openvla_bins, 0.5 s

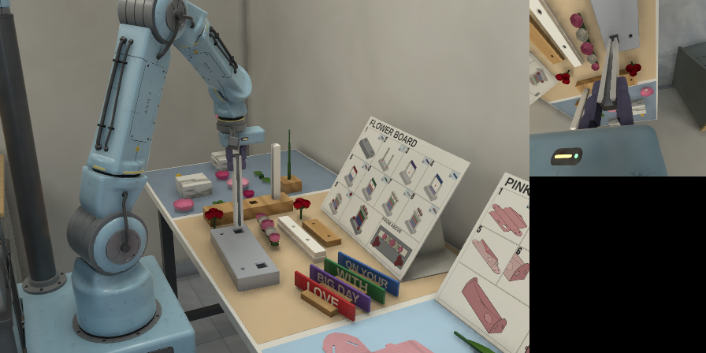R -77 -27 1323, 1 93 36, -95 13 -30, 19. Base. Camera 663, -1 -93 -36

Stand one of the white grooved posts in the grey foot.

128 144 134 128 128 128 0 128 128 128
